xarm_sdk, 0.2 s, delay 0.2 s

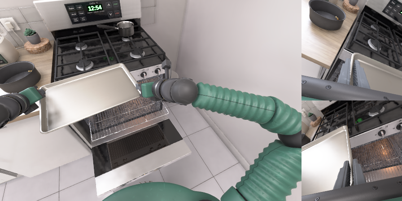R 537 -9 1047, 71 45 -55, 38 -89 -24, 9. L 541 409 1046, 82 20 -54, 38 -89 24, 9. Base. Camera 109 -7 1453, 64 -7 -76, -11 -99 0
right.set_servo_cartesian([536.6, -9.0, 1046.8, -156.0, -53.3, 3.3])
right.set_gripper_position(72)
left.set_servo_cartesian([541.5, 409.4, 1046.3, 155.7, -53.9, 42.9])
left.set_gripper_position(71)
base.move(0.0, 0.0, 0.0)

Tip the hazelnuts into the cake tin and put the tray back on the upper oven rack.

right.set_servo_cartesian([578.6, -52.8, 983.0, -156.2, -54.3, 1.0])
right.set_gripper_position(3)
left.set_servo_cartesian([596.9, 365.2, 982.4, 157.2, -53.6, 39.4])
left.set_gripper_position(0)
